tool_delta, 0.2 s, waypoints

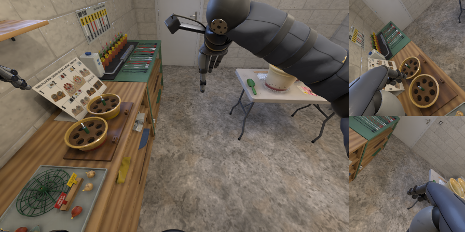R 93 239 413, 0 100 0, 13 0 99, 96, tips 15 -12 123, 21 106 124, 4 106 125, -13 107 122, -28 104 102. L -436 223 285, 0 100 0, -14 0 -99, 96, tips 15 12 123, 21 -106 124, 4 -106 125, -13 -107 122, -28 -104 102. Base. Head 8 45. Camera 701, 0 71 71, 100 0 0

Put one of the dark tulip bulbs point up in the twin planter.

R500499500500500500500 L500501500500500500500 B500500624
